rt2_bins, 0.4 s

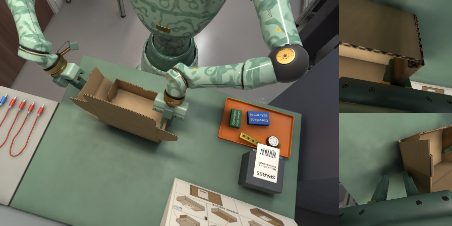R 490 -169 852, 1 50 -87, 2 87 50, 33. L 513 137 811, 52 -1 -85, 1 100 -1, 9. Base. Camera 741 188 1591, -34 -6 -94, -33 94 6

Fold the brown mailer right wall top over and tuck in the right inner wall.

0 128 170 138 128 128 129 132 128 128 128 129 128 127 245 128 128 128
